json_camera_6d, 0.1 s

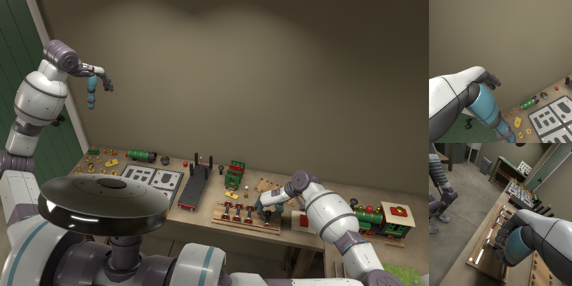R 233 316 1286, 0 76 65, -97 -15 17, 20, tips 22 38 153, 34 78 154, 9 78 154. L -472 -194 1221, 0 76 64, -21 63 -75, 119, tips 22 14 152, 33 -129 154, 9 -130 154. Base. Camera 1115, 1 -77 -64
{"right": {"position": [0.233, 0.316, 1.286], "rotation": [-0.223, 0.631, -0.743, -0.975, -0.148, 0.167], "gripper": 0.020, "thumb": [0.022, 0.038, 0.153], "index": [0.034, 0.078, 0.154], "middle": [0.009, 0.078, 0.154]}, "left": {"position": [-0.472, -0.194, 1.221], "rotation": [0.978, 0.137, -0.157, -0.208, 0.630, -0.748], "gripper": 0.119, "thumb": [0.022, 0.014, 0.152], "index": [0.033, -0.129, 0.154], "middle": [0.009, -0.130, 0.154]}, "base": [0.000, 0.000, 0.000]}

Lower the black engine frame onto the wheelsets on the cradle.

{"right": {"position": [0.225, 0.292, 1.265], "rotation": [-0.223, 0.630, -0.743, -0.975, -0.148, 0.167], "gripper": 0.035, "thumb": [0.022, 0.029, 0.153], "index": [0.034, 0.087, 0.154], "middle": [0.009, 0.087, 0.154]}, "left": {"position": [-0.472, -0.194, 1.220], "rotation": [0.978, 0.137, -0.157, -0.208, 0.630, -0.748], "gripper": 0.119, "thumb": [0.022, 0.014, 0.152], "index": [0.033, -0.130, 0.154], "middle": [0.009, -0.130, 0.154]}, "base": [0.000, 0.000, 0.000]}
